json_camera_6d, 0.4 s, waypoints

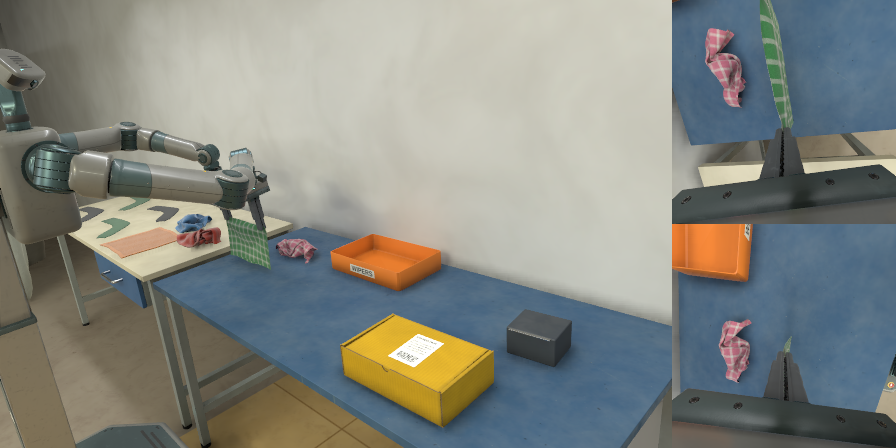R -273 8 1879, 21 90 39, -72 41 -56, 2. L -432 -31 2056, 21 90 39, -72 41 -56, 2. Base. Camera 751, -11 -95 -31
{"right": {"position": [-0.273, 0.008, 1.879], "rotation": [0.663, 0.162, -0.731, -0.718, 0.411, -0.561], "gripper": 0.002}, "left": {"position": [-0.432, -0.031, 2.056], "rotation": [0.662, 0.163, -0.732, -0.719, 0.414, -0.558], "gripper": 0.002}, "base": [0.000, 0.000, 0.000]}

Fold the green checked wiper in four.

{"right": {"position": [-0.273, 0.008, 1.879], "rotation": [0.663, 0.161, -0.731, -0.718, 0.412, -0.561], "gripper": 0.001}, "left": {"position": [-0.433, -0.031, 2.056], "rotation": [0.662, 0.163, -0.732, -0.719, 0.414, -0.558], "gripper": 0.001}, "base": [0.000, 0.000, 0.000]}
